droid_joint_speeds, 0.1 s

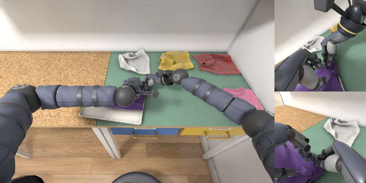R joints 54 26 -70 75 -96 39 -162, 583 16 835, -28 53 -80, 89 46 0, 0, tips 14 44 125, 22 54 127, 4 53 127, -13 47 122, -27 49 109. L joints 62 31 -89 113 12 -79 94, 534 37 874, 23 -12 -96, -97 -5 -23, 28, tips 15 -25 124, 21 -68 125, 4 -68 125, -12 -68 122, -28 -71 109. Torso joints 696. Base. Head 5 52. Camera 125 6 1401, 61 5 -79, 9 -100 0

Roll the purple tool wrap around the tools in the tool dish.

[0.00, 0.00, 0.00, 0.00, 0.00, 0.00, 0.00, 1.00, 0.000, 0.000, 0.000, 0.000, 0.000, 0.000, 0.000, 0.000, 0.000, 0.000, 0.000, 0.000, 0.000, 0.000, 0.000, 0.19, 0.35, 0.10, -0.02, 0.60, 0.25, -0.46, 0.71, 0.000, 0.000, 0.000, 0.000, 0.000, 0.000, 0.000, 0.000, 0.000, 0.000, 0.000, 0.000, 0.000, 0.000, 0.000, -0.001, 0.000, 0.000, 0.00, 0.00, 0.00]
